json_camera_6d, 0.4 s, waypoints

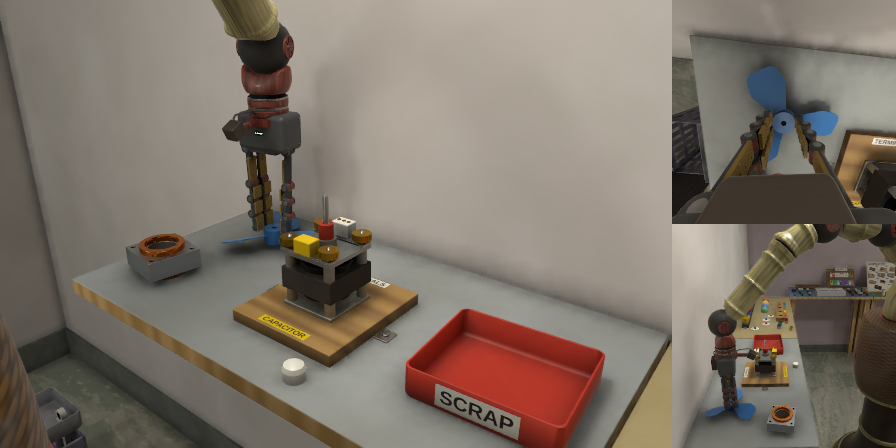R -103 -9 1000, 1 93 37, 85 19 -49, 35. Camera 422, -1 -92 -38
{"arm": {"position": [-0.103, -0.009, 1.000], "rotation": [0.526, -0.323, 0.787, 0.851, 0.188, -0.491], "gripper": 0.035}}

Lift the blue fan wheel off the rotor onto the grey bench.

{"arm": {"position": [-0.103, 0.000, 1.003], "rotation": [0.526, -0.325, 0.786, 0.850, 0.189, -0.491], "gripper": 0.001}}
